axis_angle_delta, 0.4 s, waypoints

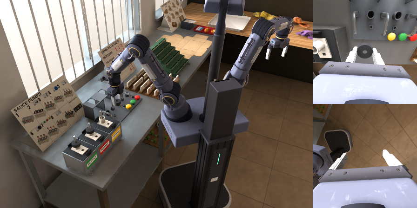R 182 -567 377, 0 0 -100, 0 -100 0, 110. L 280 472 175, 1 0 -100, 67 -75 1, 45. Base. Camera -1102 655 1232, 75 -24 -62, -30 -95 0

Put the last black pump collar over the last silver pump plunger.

right position: 0.0 0.0 0.0
left position: -5.2 5.3 4.1; rotation: 0.00 0.02 1.00 26.0; gripper: 3.2
base: 0.0 0.0 0.0
